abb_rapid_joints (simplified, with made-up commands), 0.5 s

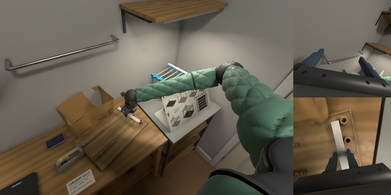R joints 70 42 -102 105 56 -58 43, 730 -128 63, 24 14 -96, 51 -86 0, 29. L joints 58 92 -43 143 34 -32 -109, 620 333 679, 91 -40 -7, -39 -92 6, 110. Torso joints 850. Base. Head -22 45. Camera 137 -27 812, 65 -27 -71, -37 -93 0
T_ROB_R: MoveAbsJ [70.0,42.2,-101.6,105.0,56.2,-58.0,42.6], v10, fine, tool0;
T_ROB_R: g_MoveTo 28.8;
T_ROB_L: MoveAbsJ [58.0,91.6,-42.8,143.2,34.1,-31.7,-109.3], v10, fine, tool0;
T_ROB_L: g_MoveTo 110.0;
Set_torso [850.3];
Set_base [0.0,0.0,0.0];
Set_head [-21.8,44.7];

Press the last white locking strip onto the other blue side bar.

T_ROB_R: MoveAbsJ [75.3,47.7,-99.6,102.8,64.9,-59.1,36.5], v300, fine, tool0;
T_ROB_R: g_MoveTo 0.0;
T_ROB_L: MoveAbsJ [58.0,91.6,-42.8,143.2,34.0,-31.7,-109.2], v10, fine, tool0;
Set_base [0.1,-0.1,0.0];
Set_head [-21.7,44.7];
